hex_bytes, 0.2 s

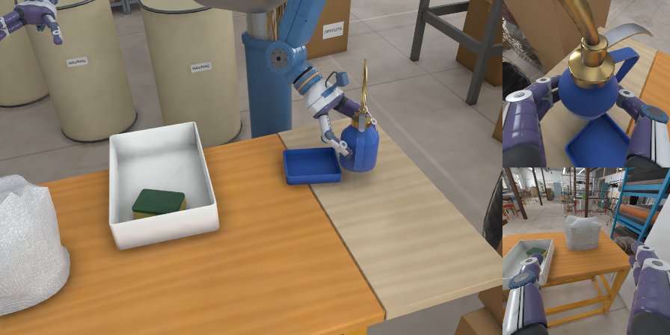R -531 412 1003, 5 18 -98, -99 -9 -6, 126, tips 0 -75 146, 12 74 147, -12 74 147. L 194 583 798, 61 59 -53, -66 0 -75, 68, tips 0 46 145, 12 -39 146, -12 -40 146. Camera 1537, -3 63 78, 100 5 0

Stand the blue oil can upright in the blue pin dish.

80080080080080080000080080080080080080080080080073F8847066B77F090593A800800800800800800800800800
